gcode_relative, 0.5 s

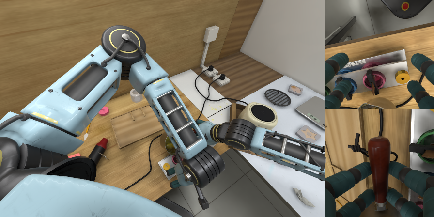R 428 37 110, 24 55 -80, -49 -64 -59, 14, tips 19 -15 130, 19 16 131, -19 14 131, -19 -12 130. L 257 14 106, 10 10 -99, -68 73 1, 70, tips 19 43 131, 19 -43 131, -19 -43 131, -19 43 131. Base. Head 26 51. Camera 122 33 627, 56 27 -78, 44 -90 0

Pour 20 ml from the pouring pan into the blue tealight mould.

T1 G91 G1 X-3.0 Y-2.5 Z-6.4 A5.6 B-4.5 C-1.0 S0.5
T2 G91 G1 X0.0 Y0.0 Z0.0 A0.0 B0.0 C0.0 S69.7
